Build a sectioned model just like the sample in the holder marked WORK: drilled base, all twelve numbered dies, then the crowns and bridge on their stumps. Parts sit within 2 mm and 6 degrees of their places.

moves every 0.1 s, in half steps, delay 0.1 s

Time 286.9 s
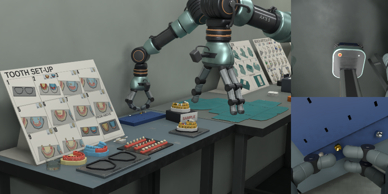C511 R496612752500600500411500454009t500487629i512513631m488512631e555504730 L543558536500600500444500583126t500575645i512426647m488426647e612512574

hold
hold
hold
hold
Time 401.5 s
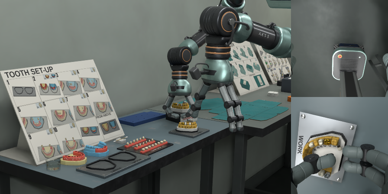C511 R534606690502598481406509533009t500486629i512512630m488512630e585510747 L543568536500600500444500583126t500575645i512426647m488426647e612522574

R503508501
R502506499
R502504499
R502504499
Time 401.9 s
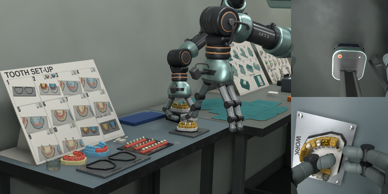C511 R534607690502598481406509533009t500486629i512512630m488512630e586511746 L543568536500600500444500583126t500575645i512426647m488426647e612522574

hold
hold
hold
R503502501
R503508501500498500500
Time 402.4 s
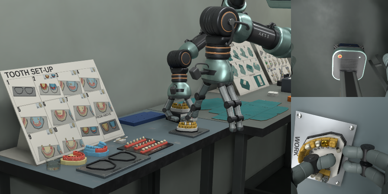C511 R534608690502598481406509533009t500486629i512512630m488512630e586512746 L543568536500600500444500583126t500575645i512426647m488426647e611522574

R502510499
R502510499
R502510499
R504508499
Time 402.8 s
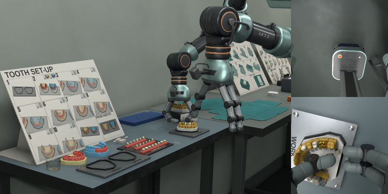C511 R534611690503598481406509532009t500486629i512512630m488512630e587514744 L543568536500600500444500583126t500575645i512426647m488426647e611522574

R504506499
R503504501
hold
R502498499
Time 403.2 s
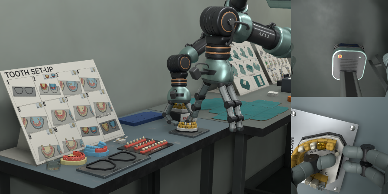C511 R534612690503598481406509532009t500486629i512512630m488512630e588515743 L543568536500600500444500583126t500575645i512426647m488426647e611522574

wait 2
Ri500498501
hold
Ri500498501
Ri500497500
Ri500497499
Ri500497499
Ri500497499
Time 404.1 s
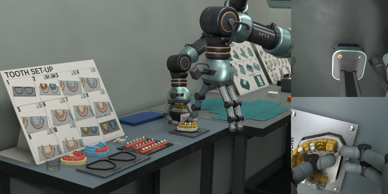C511 R534612690503598481406509532007t500486629i512508631m488512630e587515743 L543568536500600500444500583126t500575645i512426647m488426647e611522574

Ri500497499
Ri500497499
Ri500497499
Ri500497499
Ri500497499
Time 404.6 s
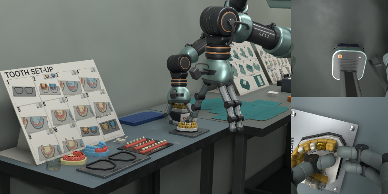C511 R534612690503598481406509532005t500486630i512505630m488512630e587515743 L543568536500600500444500583126t500575645i512426647m488426647e611522574

Ri500497501
Ri500497499
hold
hold
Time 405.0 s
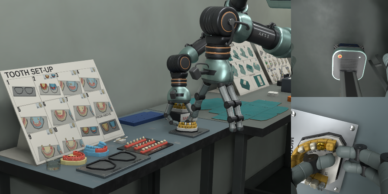C511 R534612690503598481406509532006t500485630i512504631m488512630e587515743 L543568536500600500444500583126t500575645i512426647m488426647e611522574

hold
hold
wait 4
R502496499
R503494501
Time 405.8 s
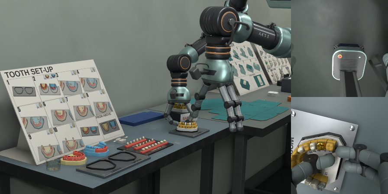C511 R534612690503598481406509532006t500485630i512503630m488512630e587515743 L543568536500600500444500583126t500575645i512426647m488426647e611522574

R503490501
R503486501
hold
hold
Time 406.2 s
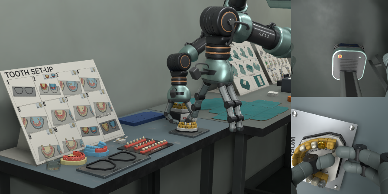C511 R534610690503598481406509532006t500485630i512503630m488512630e587513744 L543568536500600500444500583126t500575645i512426647m488426647e611522574

hold
R497488503
R492480507501498502500
R483480513504496500500
